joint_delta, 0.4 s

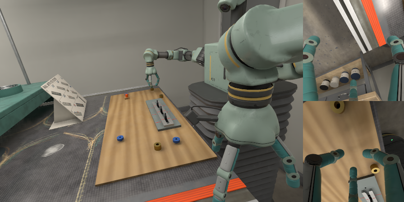R joints 126 95 -118 103 -132 122 21, 323 -568 88, 0 1 -100, -59 80 1, 45, tips 0 -31 146, 26 15 146, -27 15 146. L joints -4 112 7 115 -100 100 -96, 344 462 176, 0 0 -100, 0 -100 0, 142, tips 0 82 147, 71 -41 147, -71 -41 147. Torso joints 324. Base. Camera 530 668 436, -14 -92 -36, -98 19 -12

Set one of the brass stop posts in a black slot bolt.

R448498514301511434337501t500500500i500500500m500500500 B500500500
